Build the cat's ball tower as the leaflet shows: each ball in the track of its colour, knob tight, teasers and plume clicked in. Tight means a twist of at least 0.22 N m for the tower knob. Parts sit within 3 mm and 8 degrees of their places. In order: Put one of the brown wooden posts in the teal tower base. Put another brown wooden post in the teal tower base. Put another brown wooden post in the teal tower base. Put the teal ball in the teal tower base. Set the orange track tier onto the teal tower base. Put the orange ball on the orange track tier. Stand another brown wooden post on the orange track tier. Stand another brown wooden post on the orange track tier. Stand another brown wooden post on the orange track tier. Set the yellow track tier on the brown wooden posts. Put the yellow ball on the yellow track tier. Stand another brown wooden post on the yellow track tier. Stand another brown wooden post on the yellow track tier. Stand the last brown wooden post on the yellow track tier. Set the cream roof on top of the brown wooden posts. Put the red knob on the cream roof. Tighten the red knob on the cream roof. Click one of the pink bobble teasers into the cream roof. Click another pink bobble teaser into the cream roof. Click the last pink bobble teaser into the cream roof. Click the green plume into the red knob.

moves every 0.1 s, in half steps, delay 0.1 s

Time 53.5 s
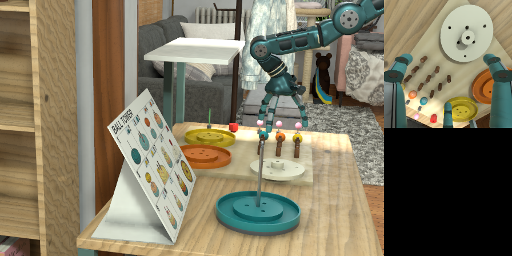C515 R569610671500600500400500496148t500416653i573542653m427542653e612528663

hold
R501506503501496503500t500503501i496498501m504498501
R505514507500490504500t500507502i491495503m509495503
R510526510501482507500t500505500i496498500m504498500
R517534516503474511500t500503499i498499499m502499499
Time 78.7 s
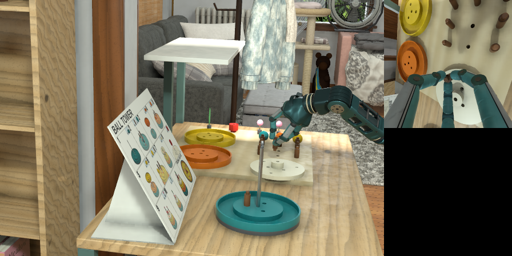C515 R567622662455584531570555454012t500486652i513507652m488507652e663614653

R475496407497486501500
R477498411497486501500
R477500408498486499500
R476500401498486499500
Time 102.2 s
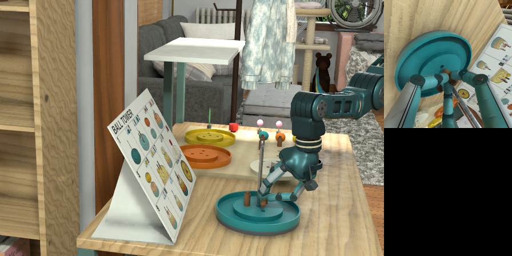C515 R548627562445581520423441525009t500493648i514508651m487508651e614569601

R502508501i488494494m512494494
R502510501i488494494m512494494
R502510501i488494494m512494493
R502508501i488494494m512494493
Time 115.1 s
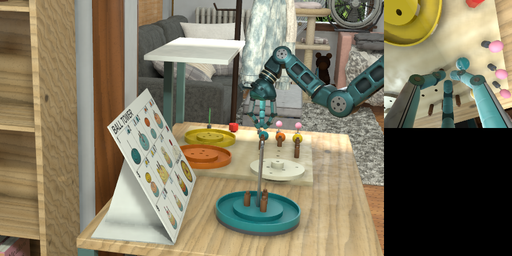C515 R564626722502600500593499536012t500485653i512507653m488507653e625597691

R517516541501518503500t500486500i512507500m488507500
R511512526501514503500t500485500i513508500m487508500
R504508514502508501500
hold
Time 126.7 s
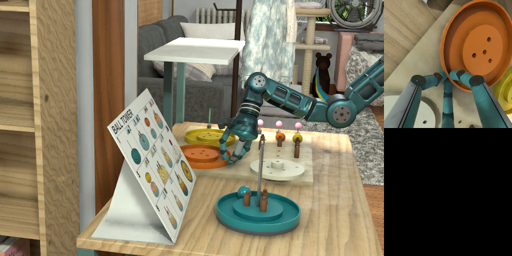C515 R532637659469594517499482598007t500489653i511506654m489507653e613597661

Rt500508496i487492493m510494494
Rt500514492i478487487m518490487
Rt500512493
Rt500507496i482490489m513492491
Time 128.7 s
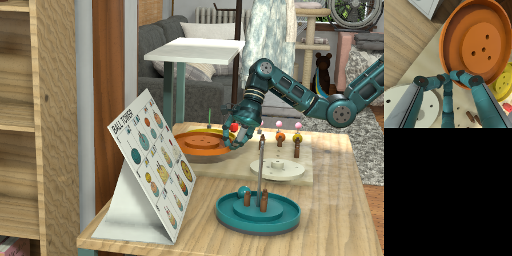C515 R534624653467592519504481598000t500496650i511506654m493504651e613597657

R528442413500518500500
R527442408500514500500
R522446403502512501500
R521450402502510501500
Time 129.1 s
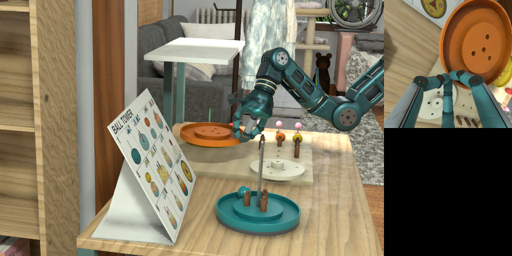C515 R539612636469592524516480597000t500496650i511506654m493504651e612596647

R519452401501510503500
R517454400499510502500
R518456398500510500500
R518456398500508500500
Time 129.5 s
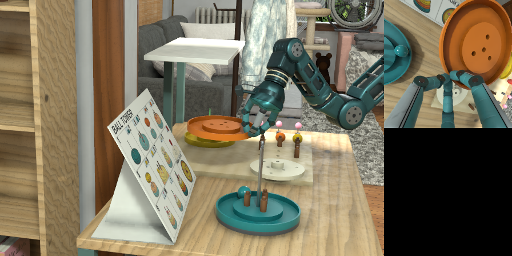C515 R543603616470592526523480595000t500496650i511506654m493504651e610591634

R518458398501508503500
R521458398501510503500
R523460397500510500500
R524462400500508500500
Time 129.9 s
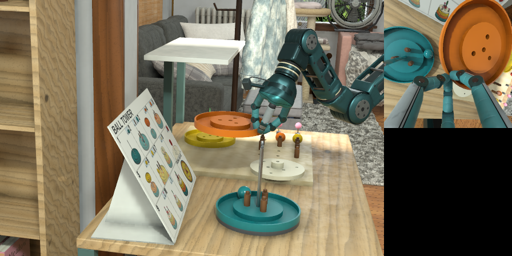C515 R547594595472592528529480594000t500496650i511506654m493504651e610583620

R522468403501508503500
R524472408501508503500
R526476409499508502500
R527484410499506502500
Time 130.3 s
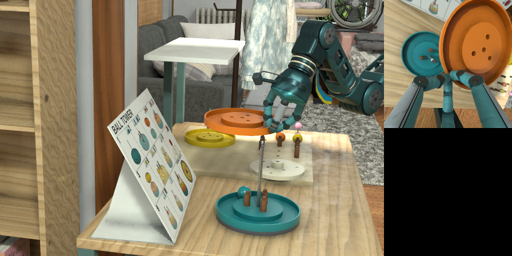C515 R552588575474592530535480591000t500496650i511506654m493504651e612573606

R527490410501506503500
R526498421501506503500
R521504434499508502500
R515512456500508500500
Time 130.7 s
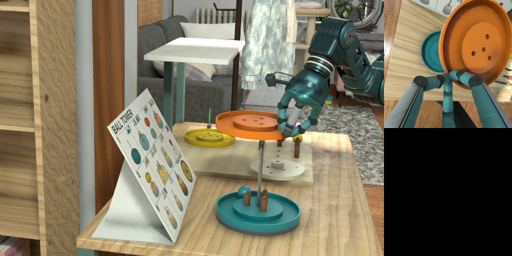C515 R558586556476592531540480590000t500496650i511506654m493504651e616564596

R508514472500506500500
R505510487
hold
R500498500501500503500
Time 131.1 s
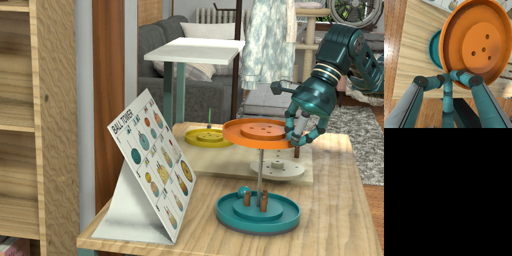C515 R560588550478592532544480588000t500496650i511506654m493504651e619560593

hold
hold
R499504502498500499500
R496510503495502497500
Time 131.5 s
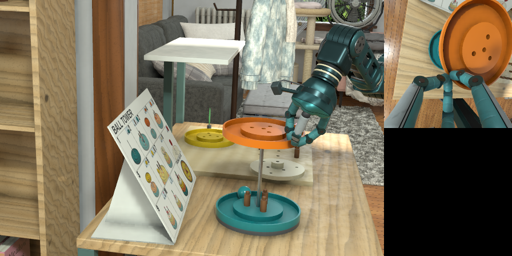C515 R560588549477592532544480588000t500496650i511506654m493504651e619560592

R496512503
R499508502
R502508501
R502510501
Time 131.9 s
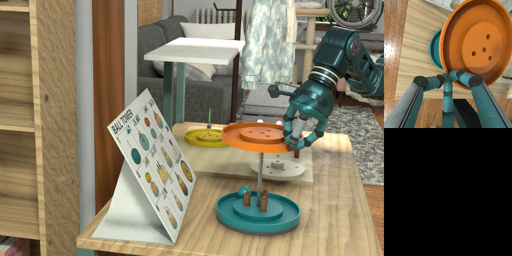C515 R559591550479593530544482588000t500496650i511506653m493504651e618562594

R502514501
R500516500
hold
hold
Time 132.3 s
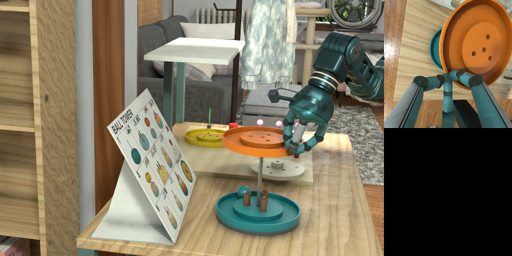C515 R559593550479593530544482588000t500496650i511506653m493504651e618564594

hold
R502498501
hold
R502512501
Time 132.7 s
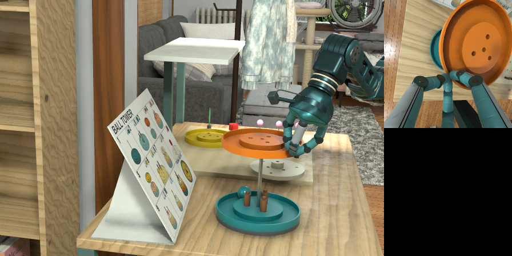C515 R559594550479593530544482588000t500496650i511506653m493504651e619564594

R502538501
R502556501502498501500
R502560501
R503558499
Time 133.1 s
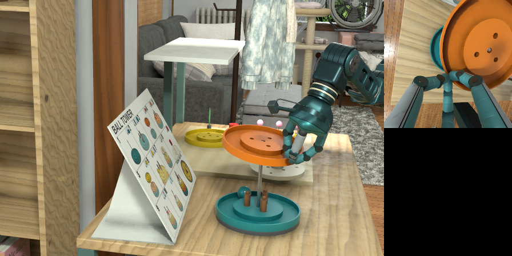C515 R560600550478593530544482588000t500496650i509505653m493504651e620567595

R505564498i471483477
R505582498
R503598499i471484479
R501612503i472484481
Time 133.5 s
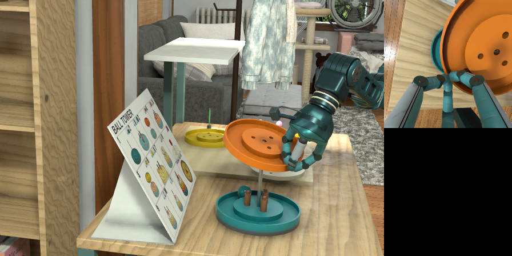C515 R559604549474592528544485589000t500496649i509505649m493504651e621569596

R500620509i473484485
R487510491503500499500i474485488
hold
Ri473485486
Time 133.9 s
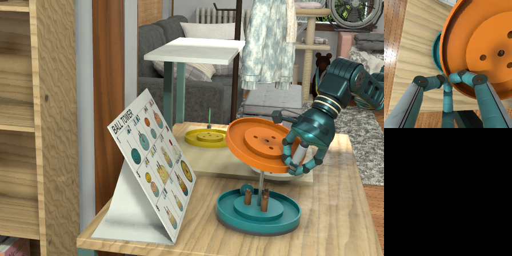C515 R560605549473592529545485588000t500495650i509505646m494504651e621569595

Ri472484481
hold
R504520502
R499520497
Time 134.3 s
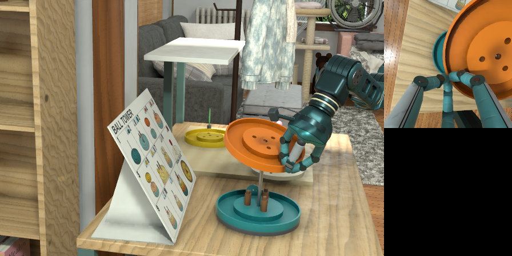C515 R558604548472591529545486588000t500495650i509505650m494504651e621569595

R500518496t500516488m523487480
R503516499
R504512500t500515488m522487480
R503512499
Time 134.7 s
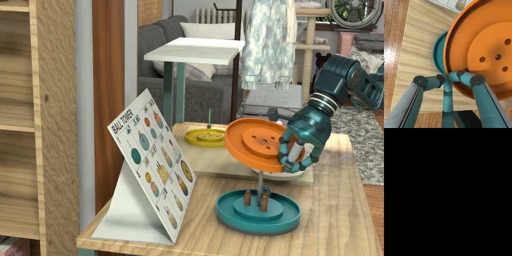C515 R557604548472592529545485588000t500495650i509505650m493504651e621568595

R501510498t500514489m521488481
hold
R501508498t500513489m520488481
Rt500514490m521488482
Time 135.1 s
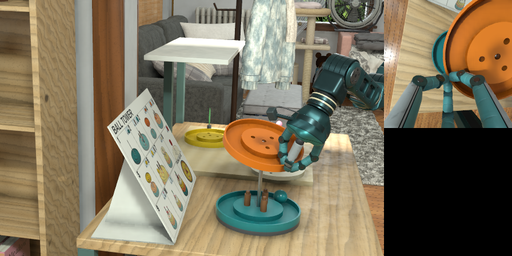C515 R557604548473592529545485588000t500495648i509505650m493504650e621569595

R502508496
R505508496
Rt500515491m522487482
hold
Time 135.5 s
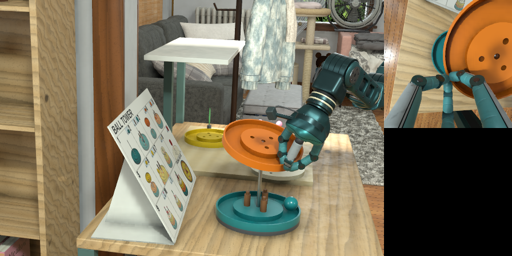C515 R557603549473592529545485588000t500495648i509505650m493504649e620569595

hold
Rt500516491
Rm523487482
hold
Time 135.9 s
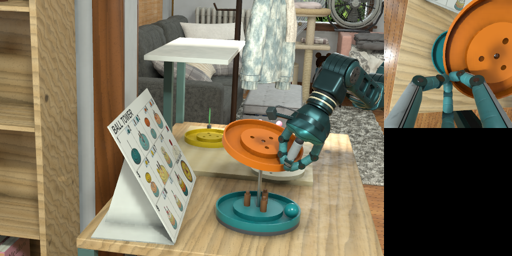C515 R557603549473592529545485588000t500495648i509505650m493504649e620569595

Rt500516490i471483479m524486482
hold
hold
hold
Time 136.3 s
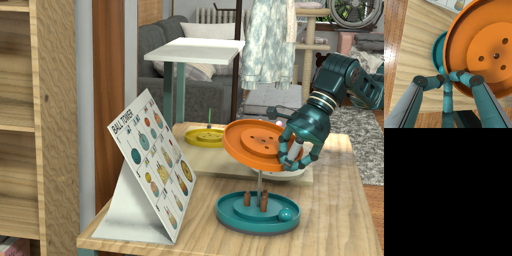C515 R557603549472592529545485588000t500495649i509505651m493504650e620569595

hold
hold
hold
hold
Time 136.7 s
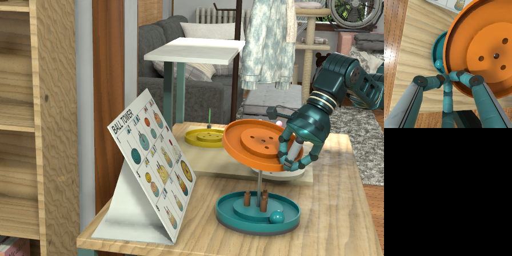C515 R557603549472592529545485588000t500495649i509505651m493504650e620569595

hold
hold
hold
hold
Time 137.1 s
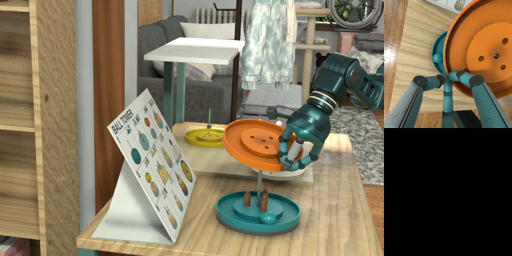C515 R557603549472592529545485588000t500495649i509505651m493504650e620569595

hold
hold
hold
hold
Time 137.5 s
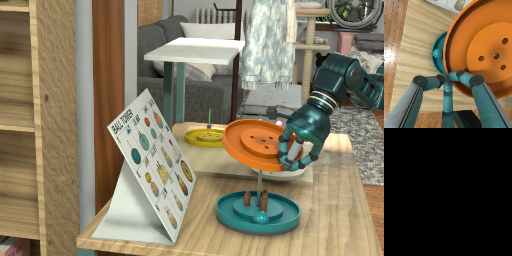C515 R557603549472592529545485588000t500495649i509505651m493504650e620569595

hold
hold
hold
hold
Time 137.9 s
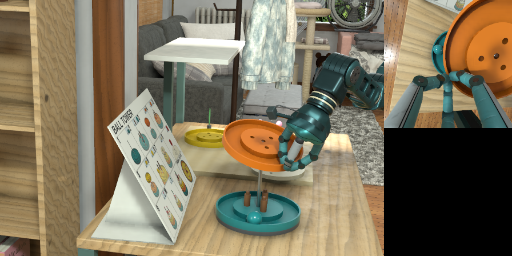C515 R557603549472592529545485588000t500495649i509505651m493504650e620569595

hold
hold
hold
hold
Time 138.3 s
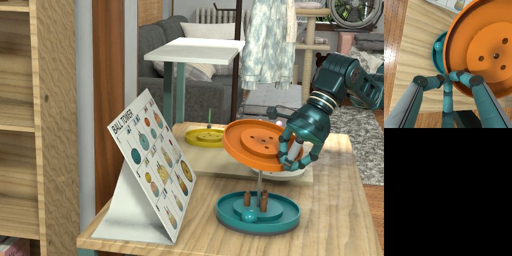C515 R557603549472592529545485588000t500495649i509505651m493504650e620569595

hold
hold
hold
hold
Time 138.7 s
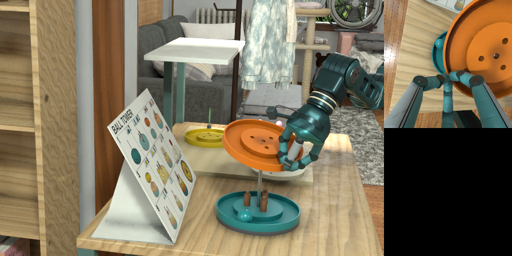C515 R557603549472592529545485588000t500495649i509505651m493504650e620569595

hold
hold
hold
hold
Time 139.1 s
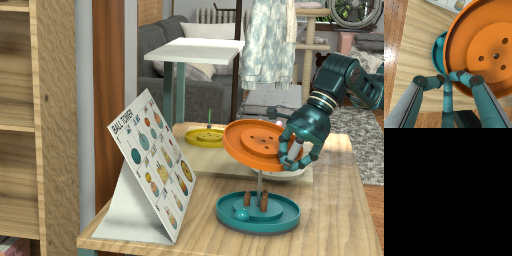C515 R557603549472592529545485588000t500495649i509505651m493504650e620569595

hold
hold
hold
hold
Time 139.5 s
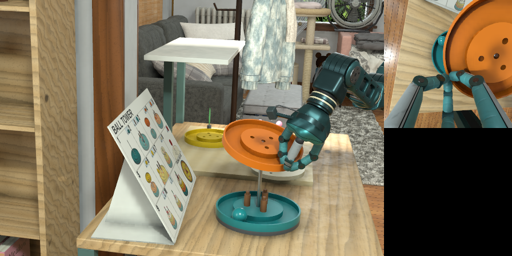C515 R557603549472592529545485588000t500495649i509505651m493504650e620569595

hold
hold
hold
R505508496
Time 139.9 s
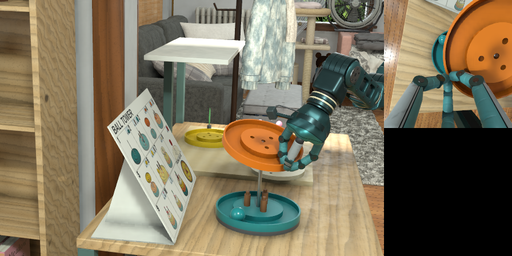C515 R557603549472592529545485588000t500495649i509505651m493504650e620569595

R505504496500500496500
R507500495t500517489
R507496495500500496500
R509492496
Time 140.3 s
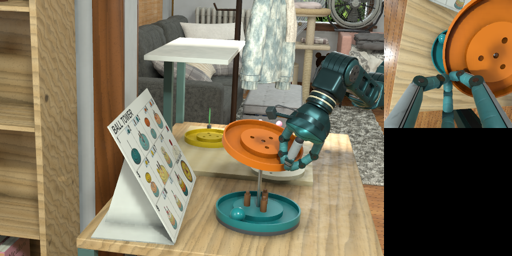C515 R557603549474592530545484588000t500495649i509505652m493504651e620568595

R509488496500500496500
R509486496500500496500
R506486497
R506488497499500497500i470483477m524486480
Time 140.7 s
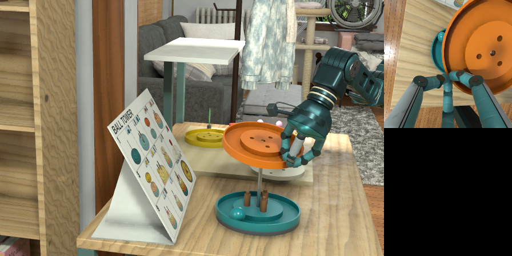C515 R558600549476592530545483588000t500496649i510505652m493504651e620567595

R505488498500500496500
R505488498
R504490497
hold
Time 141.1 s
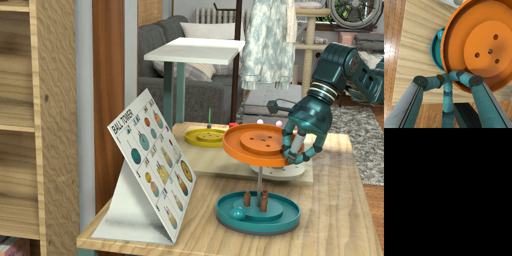C515 R559599549479593530544482588000t500496649i510506652m493504651e619565594

hold
hold
R501492498499498502500
R500488500
R501486503
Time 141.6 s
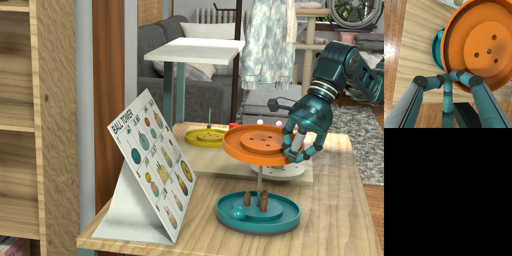C515 R559598549478593529544483588000t500496649i510506653m493504651e619565594

R501484503
R501484503501500498500
R503486504
R503488504
